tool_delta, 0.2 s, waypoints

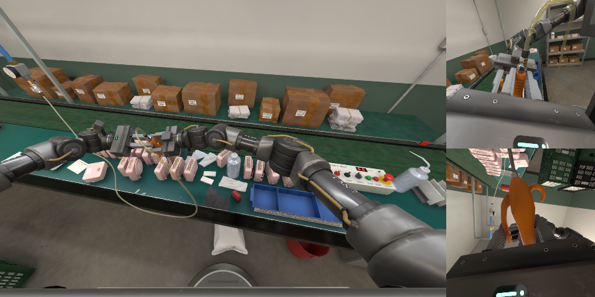R -288 415 431, -97 23 9, 0 34 -94, 55. L -275 380 406, 100 1 0, 0 37 -93, 21. Base. Head 0 46. Camera 738, 0 72 70, 100 0 0

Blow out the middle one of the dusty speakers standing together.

R500503501500500500494 L501499500500500501486 B500500500 E499500
